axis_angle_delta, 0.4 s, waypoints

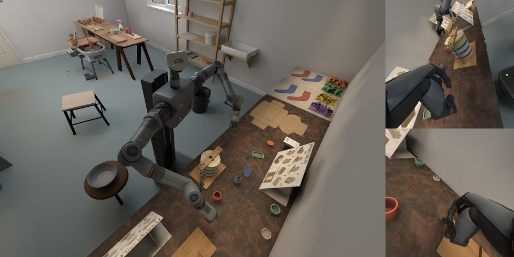R 550 -457 882, 2 1 -100, 99 -10 2, 0, tips 17 37 108, 24 52 109, 6 44 68, -13 42 60. L 431 220 939, 1 0 -100, -34 94 0, 7, tips 18 -30 108, 25 -63 109, 6 -44 75, -13 -40 66. Base. Camera 567 -756 1859, -31 62 -72, 88 48 4

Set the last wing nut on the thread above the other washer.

right position: 0.9 11.8 3.9; rotation: 0.03 -0.03 1.00 28.6; thumb: 0.1 0.3 -0.2; index: 0.0 -0.3 -0.2; middle: 0.0 0.0 -0.2; ring: 0.0 0.0 -0.2
left position: 0.0 0.0 0.0; gripper: 0.7; thumb: -0.1 0.1 0.0; index: 0.0 0.0 0.0; middle: 0.0 0.0 0.0; ring: 0.0 0.0 0.0
base: 0.0 0.0 0.0
